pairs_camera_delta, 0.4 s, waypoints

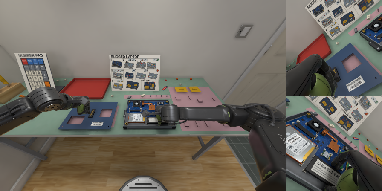R 93 146 590, 1 74 67, -1 -67 74, 50, tips 15 14 124, 24 81 126, 6 77 125, -10 41 65, -22 39 59. L -299 89 516, -2 75 66, 0 66 -75, 0, tips 21 -44 80, 17 -47 124, 6 -43 74, -10 -40 66, -22 -39 59. Base. Head 0 42. Camera 1321, 0 -74 -67

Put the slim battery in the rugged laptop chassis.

R: position x=+0 y=-6 z=-14 rotation rx=-0.1 ry=+0.2 rz=+0.3 grip=+12 thumb thumb_x=-1 thumb_y=-4 thumb_z=+0 index index_x=+0 index_y=+0 index_z=+0 middle middle_x=+1 middle_y=+15 middle_z=+1 ring ring_x=+0 ring_y=-1 ring_z=+0 little little_x=+0 little_y=+0 little_z=+0 | L: position x=+1 y=+0 z=+1 rotation rx=-0.1 ry=+0.3 rz=+0.0 thumb thumb_x=+0 thumb_y=+0 thumb_z=+0 index index_x=-1 index_y=-2 index_z=+1 middle middle_x=+0 middle_y=+0 middle_z=+0 ring ring_x=+0 ring_y=+1 ring_z=+1 little little_x=+0 little_y=+0 little_z=+1 | base forward=+0 left=+0 turn_left=+0.0
